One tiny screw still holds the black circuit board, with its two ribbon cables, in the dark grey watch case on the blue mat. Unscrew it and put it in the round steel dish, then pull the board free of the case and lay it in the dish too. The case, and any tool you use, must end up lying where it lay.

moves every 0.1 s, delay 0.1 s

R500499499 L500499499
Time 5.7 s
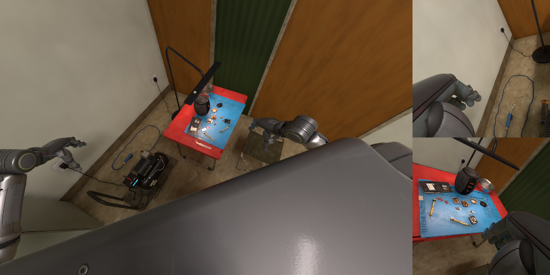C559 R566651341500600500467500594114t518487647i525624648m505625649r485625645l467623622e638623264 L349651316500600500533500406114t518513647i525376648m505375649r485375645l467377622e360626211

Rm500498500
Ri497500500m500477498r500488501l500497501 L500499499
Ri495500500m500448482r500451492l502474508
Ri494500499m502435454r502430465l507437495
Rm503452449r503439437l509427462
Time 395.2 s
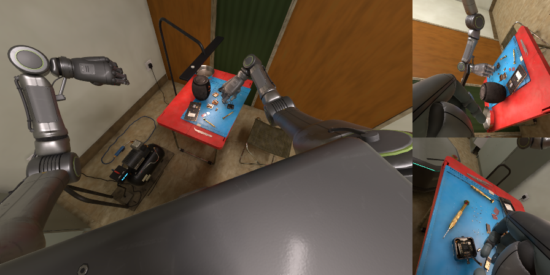C558 R531660413492599511418499442009t521537628i521575630m507552588r488548579l475546571e572609346 L402598378510575565401511503011t518465648i518423650m507448588r488452578l474454571e373609283

hold
Rt500503500i500496500
Rt500504500i500495500
Ri500495500
Ri500495500
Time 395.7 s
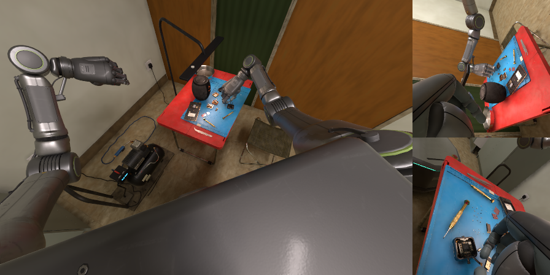C558 R531660413492599511418499442003t521540628i522571630m507551588r488548579l475546571e572609346 L402598378510575565401511503011t518465648i518423650m507448588r488452578l474454571e373609283

Rt500502500i501495500
Rt500503500i501494500
Rt500503500i501494499
Rt500504500i500494499
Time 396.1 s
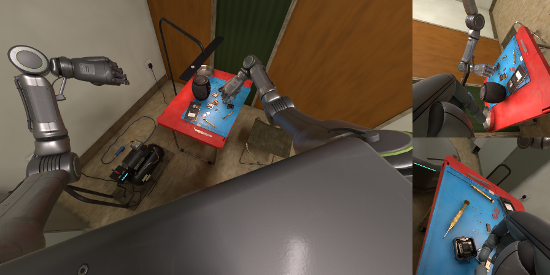C558 R531660413492599511418499442000t521543628i523565630m507551588r488548579l475546571e572609346 L402598378510575565401511503011t518465648i518423650m507448588r488452578l474454571e373609283

Rt500504500
Rt500504500
Rt500504500
Rt500500499
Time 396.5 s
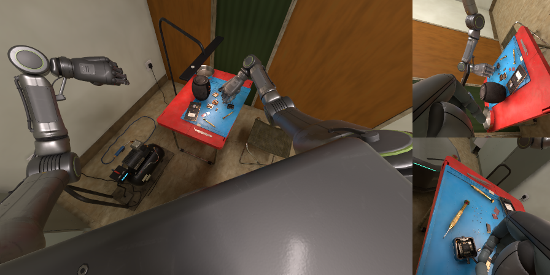C558 R531660413492599511418499442000t521546629i522563630m507551588r488548579l475546571e572609346 L402598378510575565401511503011t518465648i518423650m507448588r488452578l474454571e373609283

Rt501502498i501496498m500501498r500500498l500500499
Rt501503497i501495497m501500496r500500496l500500497
Rl501500497
Rt500504498m500500496r500500496l501501497
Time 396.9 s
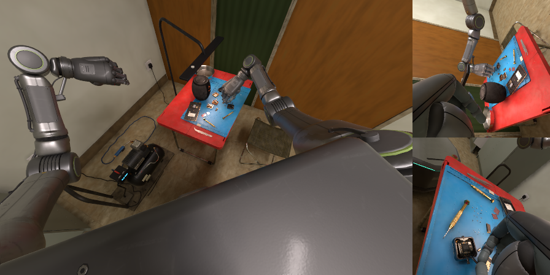C558 R531660413492599511418499442000t521546628i523562630m508551585r488548576l475546568e572609346 L402598378510575565401511503011t518465648i518423650m507448588r488452578l474454571e373609283

Rm500500496r500500497l501501497
Rm500500496r500500497
Rm500500496r500500497l500500497
Rm500500497r500501497
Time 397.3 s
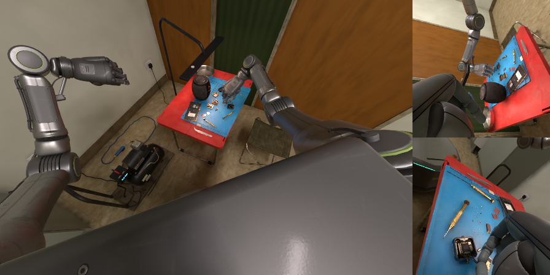C558 R531660413492599511418499442000t521546628i523562630m508552580r489548572l475547565e572609346 L402598378510575565401511503011t518465648i518423650m507448588r488452578l474454571e373609283

hold
Rm500501498r499501498l500501498
hold
Rr499501498
hold
R499498499
R499497499
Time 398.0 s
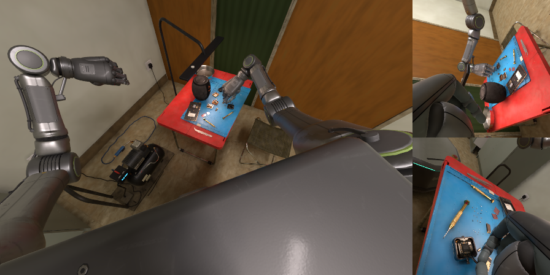C558 R531660413492599511418499442000t521546628i523562630m508553577r488550568l474548562e572609346 L402598378510575565401511503011t518465648i518423650m507448588r488452578l474454571e373609283

R500495499
R500492499
R501490499
R500488498
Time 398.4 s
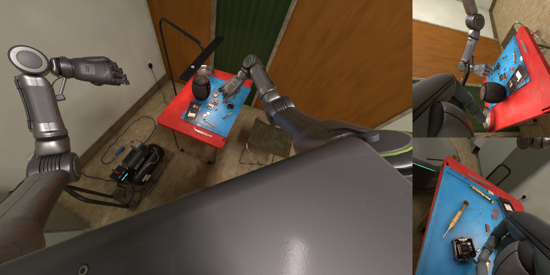C558 R531659413492599511418500442000t521546628i523561629m508553577r488550568l474548562e572609346 L402598378510575565401511503011t518465648i518423650m507448588r488452578l474454571e373609283

R501486497
R501484496
R501483496
R501483496
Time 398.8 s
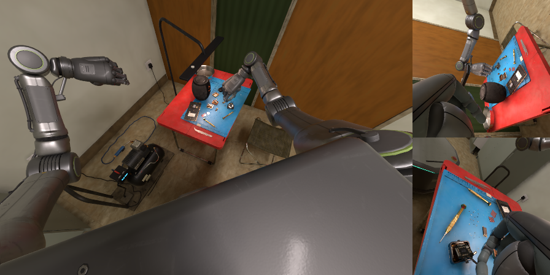C558 R531655412492599511418500442000t521546628i523561629m508553577r488550568l474548562e573609346 L402598378510575565401511503011t518465648i518423650m507448588r488452578l474454571e373609283

R501484497
R501486497
R500488498
hold
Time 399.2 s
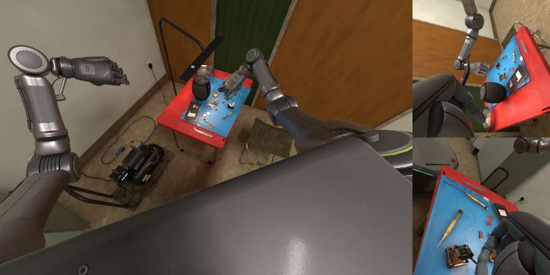C558 R531651412492599511418500442000t521546628i523561629m508553577r488550568l474548562e575608346 L402598378510575565401511503011t518465648i518423650m507448588r488452578l474454571e373609283

hold
hold
hold
R499488503
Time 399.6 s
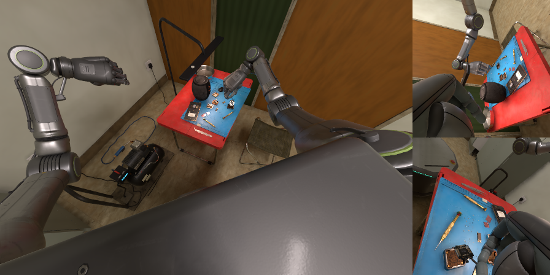C558 R531649411492599511418499442000t521546628i523561629m508553577r488550568l474548562e575608346 L402598378510575565401511503011t518465648i518423650m507448588r488452578l474454571e373609283

R499477507501500500500
R498470514505503501500
R497471519510507503500
R496479522514511504500
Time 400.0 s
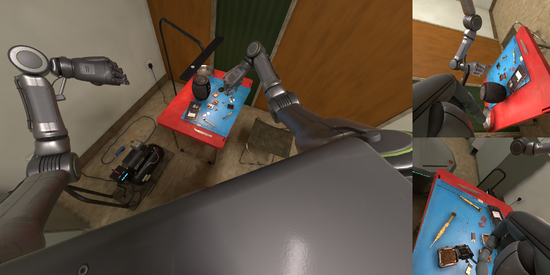C558 R531643414491599513418500443000t521546628i523561629m508553577r488550568l474548562e575606348 L402598378510575565401511503011t518465648i518423650m507448588r488452578l474454571e373609283

R496487523517513506500
R495492523519514506500
R496495523520514507500
R495495523520515507500
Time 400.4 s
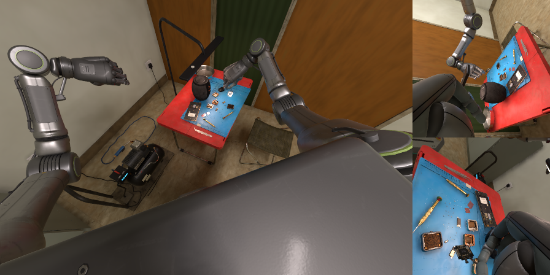C558 R529639423489593534410505457000t521546628i523561629m508553577r488550568l474548562e581608345 L402598378510575565401511503011t518465648i518423650m507448588r488452578l474454571e373609283

R496496522520515507500
R495496522520515506500
R495497522521514506500
R494497523521514506500
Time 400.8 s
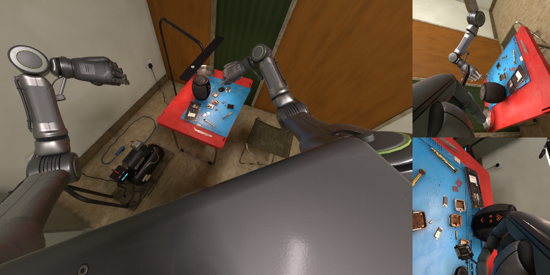C558 R528638431490585551405506471000t521546628i523561629m508553577r488550568l474548562e584611341 L402598378510575565401511503011t518465648i518423650m507448588r488452578l474454571e373609283

R494497523521514506500
R494497523521514506500
R494496523520514507500
R494497522519514506500
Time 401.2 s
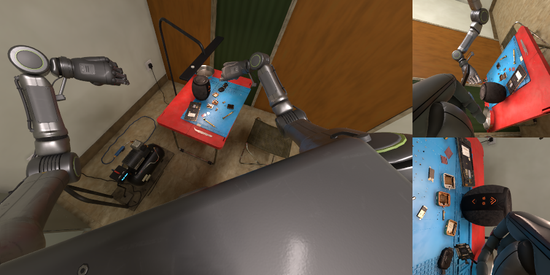C558 R526636440495570571401504489000t521546628i523561629m508553577r488550568l474548562e584619334 L402598378510575565401511503011t518465648i518423650m507448588r488452578l474454571e373609284

R494497521518513506500
R495498517516511505500
R496498513513509504500
R498498508509506502500
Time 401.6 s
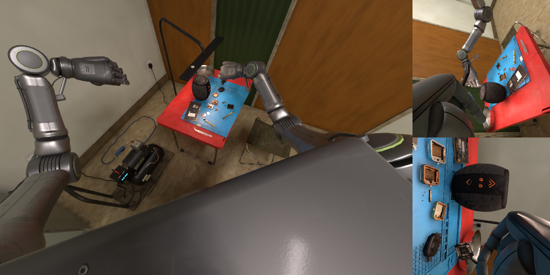C558 R525635447501557582400499501000t521546628i523561629m508553577r488550568l474548562e582624330 L402598378510575565401511503011t518465648i518423650m507448588r488452578l474454571e373609284

R499499504
hold
hold
hold
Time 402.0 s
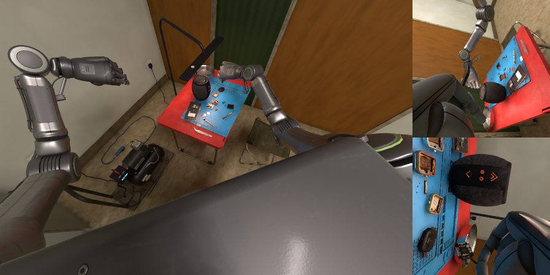C558 R525635448503554584400498504000t521546628i523561629m508553577r488550568l474548562e581625329 L402598378510575565401511503011t518465648i518423650m507448588r488452578l474454571e373609284

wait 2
Re499502502 Le500501502
R500498499e499504503 L500498499e499502503
Re500507504 Le498504505
Re500508505 Le497505506
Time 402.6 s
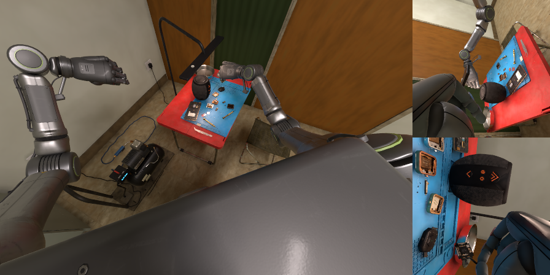C558 R525634448503553584400498504000t521546628i523561629m508553577r488550568l474548562e581625330 L402597378510575565401511503011t518465648i518423650m507448588r488452578l474454571e373609284

Re501510506 Le497506507
Re501512507 Le496507507
Re501513508 Le496508508
Re502515509 Le495509509
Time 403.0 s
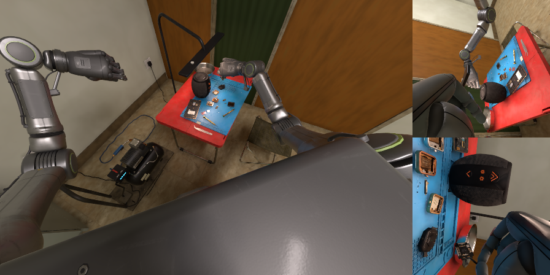C559 R528633450502554584400498504000t521546628i523561629m508553577r488550568l474548562e585626333 L405596379510575565401511502011t518465648i518423650m507448588r488452578l474454571e376609286

R499497500e502516510 Le495509510
Re502517511 Le495509510
Re502517511 Le495509510
R500498499e502517511 Le495509510
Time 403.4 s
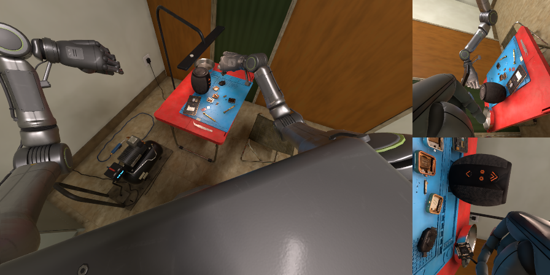C559 R529625452502553584400498504000t521546628i523561629m508553577r488550568l474548562e588625339 L406588382510575565401511502011t518465648i518423650m507448588r488452578l474454571e374605292

Re502517511 Le495509510
Re502516511 Le496509510
Re502516511 Le496508510
Re501516511 Le496508510
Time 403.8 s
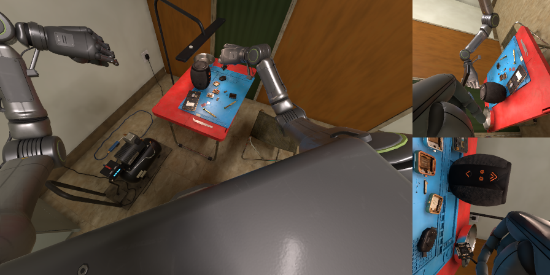C558 R532612449503553584400498505000t521546628i523561629m508553577r488550568l474548562e590615338 L408575380511575565401511503011t518465648i518423650m507448588r488452578l474454571e374594293

Re501516511 Le496508510
Re501515512 Le497508510
Re501515511 Le497508509
Re500515511 Le498508509
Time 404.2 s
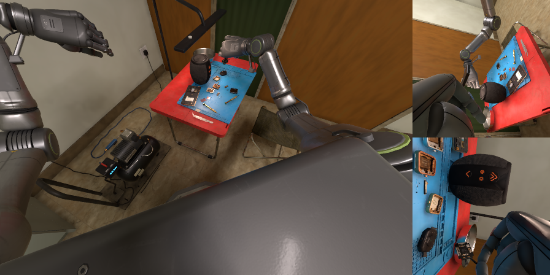C560 R529604448502554584400498503000t521546628i523561629m508553577r488550568l474548562e590612340 L406566377510575565401511502011t518465648i518423650m507448588r488452578l474454571e372588292

Re500514510 Le498507508
R500499499e500512509 Le498506507
Re499510508 L500500499e499506506
Rt501503499l500501500e499509506 Le500505505
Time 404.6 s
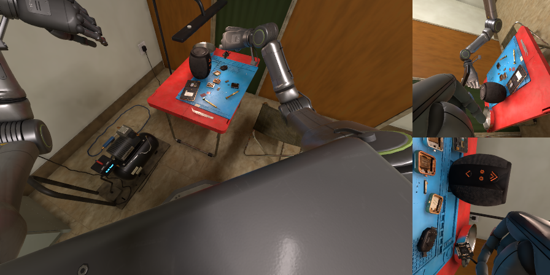C559 R526595454502553585400498503000t521546628i523561629m508553577r488550568l474548562e588607350 L403558383510575565401511502011t518465648i518423650m507448588r488452578l474454571e368581300

R500500499
Re498506504 Le500503503
hold
hold
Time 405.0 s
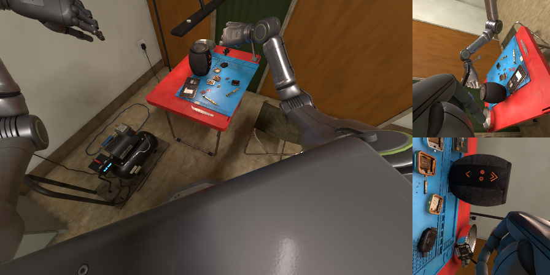C559 R530591450503553584400498504000t521547628i523561629m508553577r488550568l474549562e591606348 L407554380510575565401511503011t518465648i518423650m507448588r488452578l474454571e371579300

hold
hold
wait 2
R493500508503501500500
R486500517505502500500
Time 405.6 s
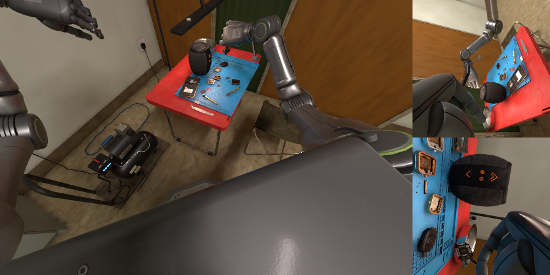C559 R526590445502553585400498504000t521547628i523561629m508553577r488550568l474549562e588605343 L404553374510575565401511502011t518465648i518423650m507448588r488452578l474454571e368577294

R477501526508504499500
R473501532509505499500
R470500534510505499500
R469500536511505499500
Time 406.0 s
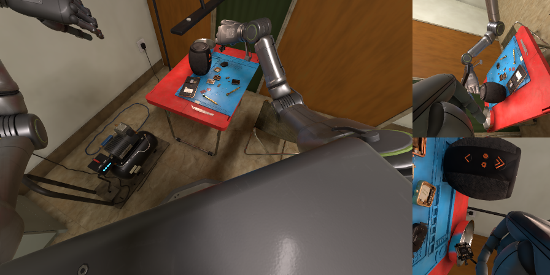C559 R519590455506546589400498508000t521547628i523561629m508553577r488550568l474549562e577606346 L404553374510575565401511502011t518465648i518423650m507448588r488452578l474454571e368578294

R468500535510505499500
R467501535509504499500
R466500534
R466501534505501499500
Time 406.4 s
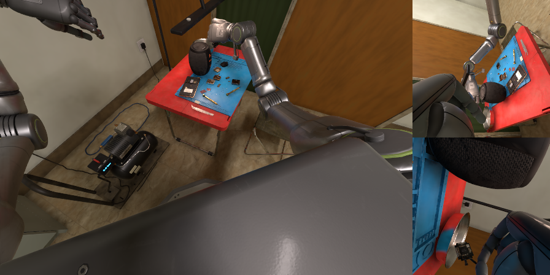C559 R510591466510538592401498512000t521547628i523561629m508553577r488550568l474549562e564604349 L404553374510575565401511502011t518465648i518423650m507448588r488452578l474454571e368578294

R465501533
R466504532501500500500
R469511527496500501500
R473517521491500502500
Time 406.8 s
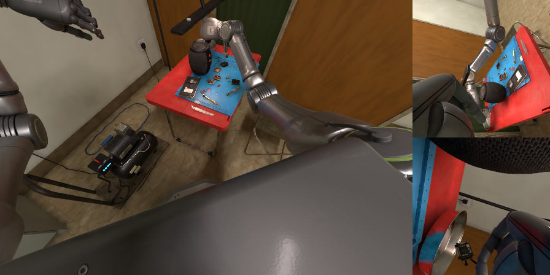C559 R500592476511537592401498512000t521547628i523561629m508553577r488550568l474549562e552597353 L404553374510575565401511502011t518465648i518423650m507448588r488452578l474454571e368578294

R480520513488500502500
R487518507488500502500
R494512502491500501500
hold
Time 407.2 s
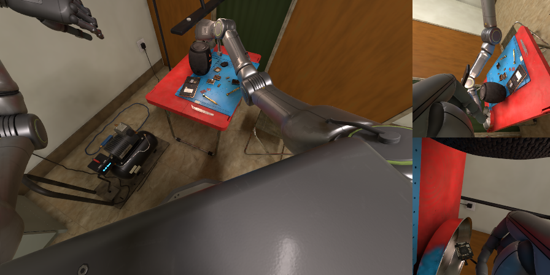C559 R495598480510547588401498513000t521547628i523561629m508553577r488550568l474549562e546591356 L404553374510575565401511502011t518465648i518423650m507448588r488452578l474454571e369578294

hold
hold
R500499499
hold
hold
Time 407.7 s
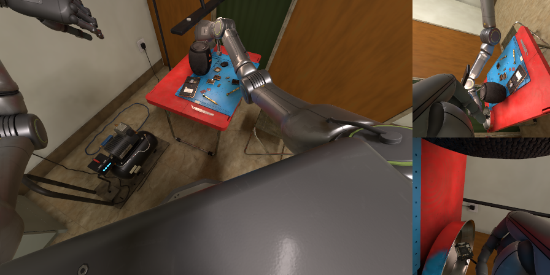C559 R494600480510550586401498513000t521547628i523561629m508553577r488550568l474549562e545589356 L404553374510575565401511502011t518465648i518423650m507448588r488452578l474454571e368578294

R500500499
R499501499499500500500
R499503499
R498504499498500500500
R499505499
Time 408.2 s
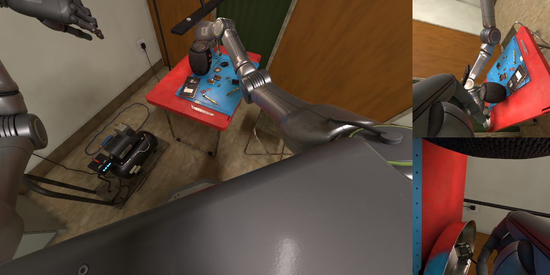C559 R494600480510550586401499513000t521547628i523561629m508553577r488550568l474549562e545588356 L404553374510575565401511502011t518465648i518423650m507448588r488452578l474454571e368578294

R499506500498500501500
R500506501
R501505502
R501504503499500500500
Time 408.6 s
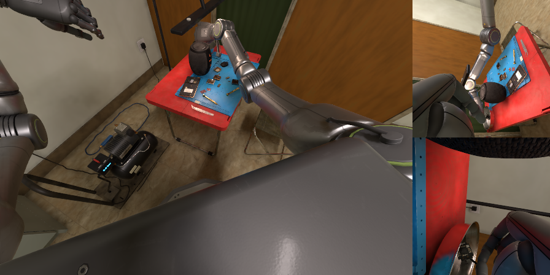C559 R494603480510552585401498513000t521547628i523561629m508553577r488550568l474549562e544588357 L404553374510575565401511502011t518465648i518423650m507448588r488452578l474454571e368578294

R502504503
R501504503499500500500
R501504503
R501504503499501500500
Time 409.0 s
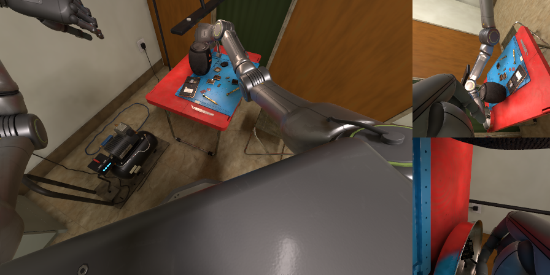C559 R494605481510553584401498513000t521547628i523561629m508553577r488550568l474549562e544586357 L404553374510575565401511502011t518465648i518423650m507448588r488452578l474454571e368578294

R501504502
R501503501499501500500
R501502500499501500500
R501501500
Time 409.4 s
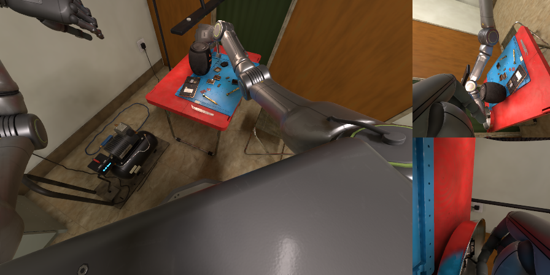C559 R494606482511554584401498514000t521547628i523561629m508553577r488550568l474549562e543585358 L404553374510575565401511502011t518465648i518423650m507448588r488452578l474454571e368578294

hold
R500499499
hold
hold
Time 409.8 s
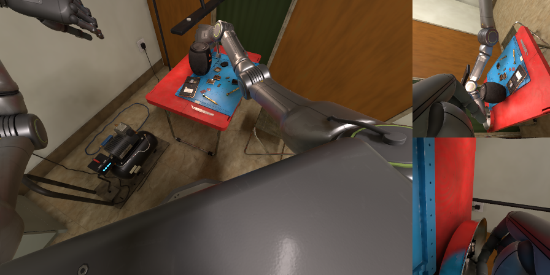C559 R494606482511554583401498514000t521547628i523561629m508553577r488550568l474549562e543584358 L404553374510575565401511502011t518465648i518423650m507448588r488452578l474454571e368578294

hold
hold
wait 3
R500500499499500500500
R500501499499501501500
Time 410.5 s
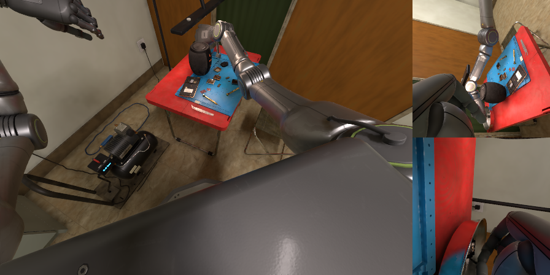C559 R494606482511554583401498514000t521547628i523561629m508553577r488550568l474549562e543584358 L404553374510575565401511502011t518465648i518423650m507448588r488452578l474454571e368578294

R500503499
R500503499499501500500
R500503500499501500500
hold
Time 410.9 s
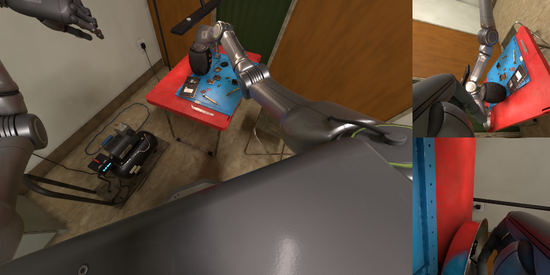C559 R494607483512555582401498515000t521547628i523561630m508553577r488550568l474549562e542584358 L404553374510575565401511502011t518465648i518423650m507448588r488452578l474454571e368578294

hold
hold
hold
hold
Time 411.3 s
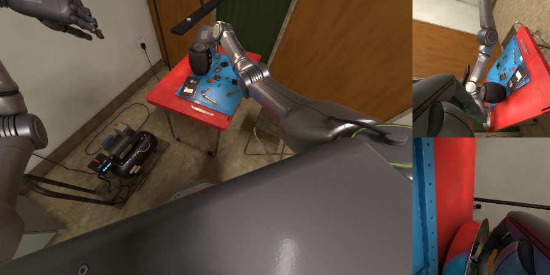C559 R494608483512556582401498516000t521547628i523561630m508553577r488550568l474549562e542583358 L404553374510575565401511502011t518465648i518423650m507448588r488452578l474454571e368578294

Rt501502500i501498499
Rt500501500i500499500
Rt500499500i500501500
hold
Rt500498500i500501500
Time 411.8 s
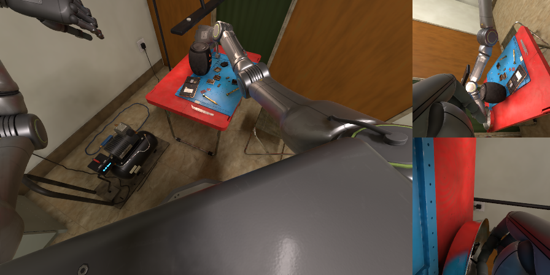C559 R494608483512556582401498516000t520547628i523562630m508553577r488550568l474549562e542583358 L404553374510575565401511502011t518465648i518423650m507448588r488452578l474454571e368578294

Rt500498500i500501500
Rt500496500i499504500
Rt500493500i498510500m500499503r500498503l500499502
Rt500492500i498510500m500497505r500499505
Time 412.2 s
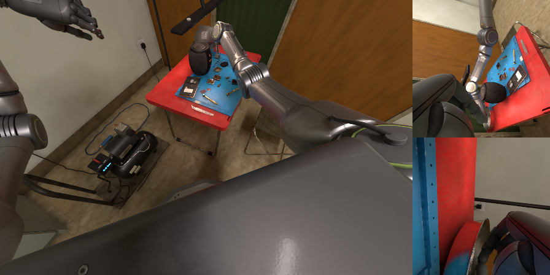C559 R494608483512556582401498516000t520544628i522564630m508553577r488550568l474549562e542583358 L404553374510575565401511502011t518465648i518423650m507448588r488452578l474454571e368578294

Rt500495500m500499509r500499504l501497504
Rt500499500m500500508l501497504
Rr500500502l501498504
Rr500500502
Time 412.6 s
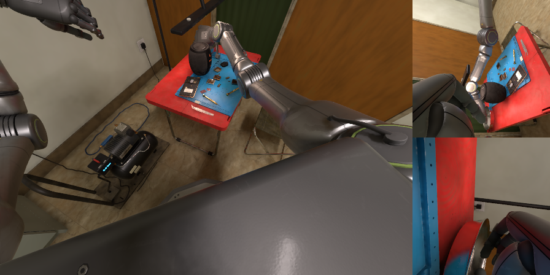C559 R494608483512556582401498516007t520537628i521574630m508551586r488548573l474546567e542583358 L404553374510575565401511502011t518465648i518423650m507448588r488452578l474454571e368578294

Rm499501501r500500502l501500502
Rr500500502l501500502
Rr500500502
Rm500500501r500500502
Rr500500502l500501501
R500498498l500501501
R501495497501500500500r500499501
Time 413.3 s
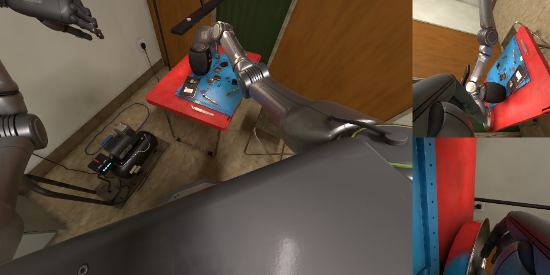C559 R494608483512556582401498516007t520538628i521574630m507551588r488548577l475546570e542583358 L404553374510575565401511502011t518465648i518423650m507448588r488452578l474454571e368578294

R501492496502499500500
R501489495
R501487495503499500500
R501486494503499499500
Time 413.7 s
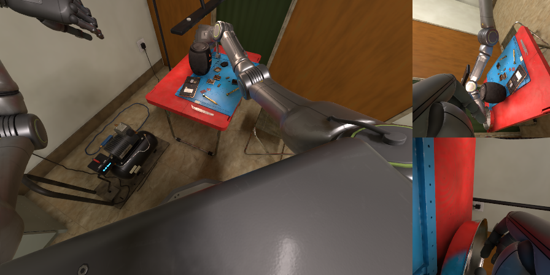C559 R494606482511554583401498515007t520538628i521574630m507551588r488548578l475546571e543585358 L404553374510575565401511502011t518465648i518423650m507448588r488452578l474454571e368578294

R501487494503498499500
R501487495503498499500
R501488496503498500500
R501490496
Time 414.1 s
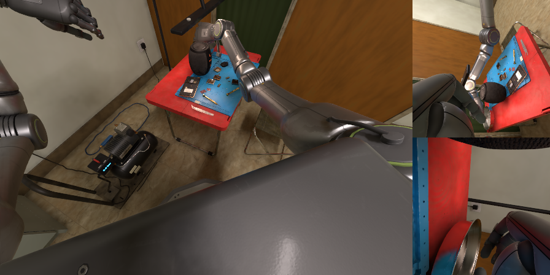C559 R494603481511552585401498513007t520538628i521574630m507551588r488548578l475546571e544587357 L404553374510575565401511502011t518465648i518423650m507448588r488452578l474454571e368578294

R501492497502499500500
R500494497
R500496498
hold
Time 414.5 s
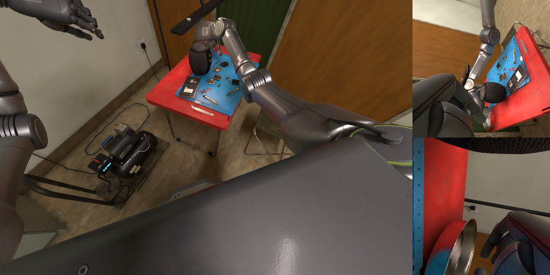C559 R495600480510550586401498512007t520538628i521574630m507551588r488548578l475546571e546588357 L404553374510575565401511502011t518465648i518423650m507448588r488452578l474454571e368578294

hold
R503489496506500499500
R507480492512501499500
R517474484514501498500
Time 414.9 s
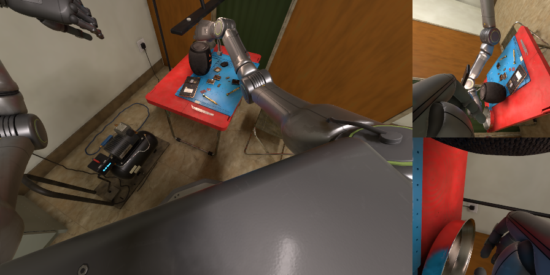C559 R495598479510546588401498512007t520538628i521574630m507551588r488548578l475546571e547590356 L404553374510575565401511502011t518465648i518423650m507448588r488452578l474454571e368578294

R526473476513500499500
R534480468508500499500
R538488463
R539494459499499500500
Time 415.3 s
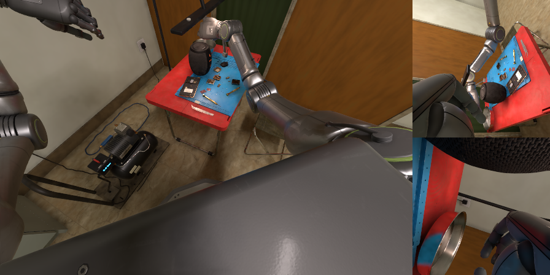C559 R502591473511536592401498512007t520538628i521574630m507551588r488548578l475546571e554598352 L404553374510575565401511502011t518465648i518423650m507448588r488452578l474454571e368578294

R539496457495498500500
R539496456492497501500
R538497456490496501500
R536497457489495501500
